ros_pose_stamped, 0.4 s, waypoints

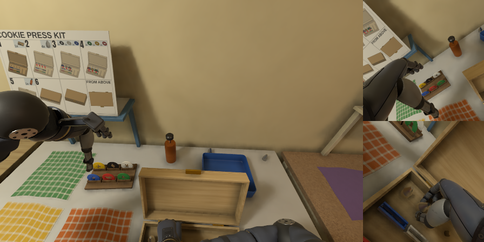R 304 62 23, 1 -1 -100, 98 17 0, 12, tips 16 27 124, 16 62 125, 7 45 62, -10 43 56, -22 42 51. L 427 242 354, 0 0 -100, -100 0 0, 96, tips 15 12 123, 21 -106 124, 4 -106 125, -12 -107 122, -28 -104 102. Base. Head 1 38. Camera 136 3 688, 79 2 -62, 3 -100 0
right_pose: {position: {x: 0.3038, y: 0.0615, z: 0.0226}, orientation: {x: 0.642, y: 0.766, z: 0.000, w: 0.004}}
right_gripper: {position: 0.0115}
right_thumb: {thumb_x: 0.0156, thumb_y: 0.0272, thumb_z: 0.1239}
right_index: {index_x: 0.0157, index_y: 0.0622, index_z: 0.1250}
right_middle: {middle_x: 0.0067, middle_y: 0.0452, middle_z: 0.0625}
right_ring: {ring_x: -0.0104, ring_y: 0.0431, ring_z: 0.0557}
right_little: {little_x: -0.0219, little_y: 0.0415, little_z: 0.0511}
left_pose: {position: {x: 0.4266, y: 0.2419, z: 0.3537}, orientation: {x: 0.707, y: -0.707, z: 0.000, w: 0.000}}
left_gripper: {position: 0.0960}
left_thumb: {thumb_x: 0.0151, thumb_y: 0.0120, thumb_z: 0.1231}
left_index: {index_x: 0.0211, index_y: -0.1057, index_z: 0.1242}
left_middle: {middle_x: 0.0040, middle_y: -0.1062, middle_z: 0.1253}
left_ring: {ring_x: -0.0125, ring_y: -0.1069, ring_z: 0.1215}
left_little: {little_x: -0.0281, little_y: -0.1044, little_z: 0.1022}
base: {forward: 0.0000, left: 0.0000, turn_left: 0.000}
head: {pan: 0.026, tilt: 0.667}

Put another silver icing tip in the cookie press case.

right_pose: {position: {x: 0.3041, y: 0.0612, z: 0.0216}, orientation: {x: 0.642, y: 0.767, z: -0.002, w: 0.000}}
right_gripper: {position: 0.0255}
right_thumb: {thumb_x: 0.0158, thumb_y: 0.0157, thumb_z: 0.1239}
right_index: {index_x: 0.0161, index_y: 0.0765, index_z: 0.1249}
right_middle: {middle_x: 0.0067, middle_y: 0.0442, middle_z: 0.0675}
right_ring: {ring_x: -0.0104, ring_y: 0.0411, ring_z: 0.0597}
right_little: {little_x: -0.0213, little_y: 0.0410, little_z: 0.0516}
left_pose: {position: {x: 0.4264, y: 0.2410, z: 0.3538}, orientation: {x: 0.707, y: -0.707, z: 0.000, w: 0.000}}
base: {forward: 0.0004, left: 0.0000, turn_left: 0.000}
